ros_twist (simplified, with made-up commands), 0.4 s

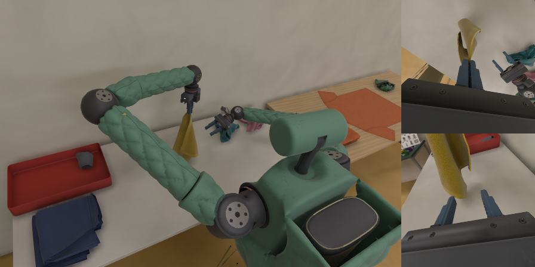R 754 -111 979, -1 93 -38, 100 1 0, 52. L 708 61 1200, 0 0 -100, 51 -86 0, 2. Base. Camera -257 600 1990, 64 -41 -65, -48 -88 9

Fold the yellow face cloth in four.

right_twist: {linear: {x: 0.019, y: 0.110, z: -0.004}, angular: {x: 0.00, y: 0.00, z: 0.00}}
right_gripper: {position: 0.043}
left_twist: {linear: {x: 0.001, y: 0.001, z: 0.000}, angular: {x: 0.00, y: 0.00, z: 0.00}}
left_gripper: {position: 0.002}
cmd_vel: {linear: {x: 0.000, y: 0.000}, angular: {z: 0.000}}
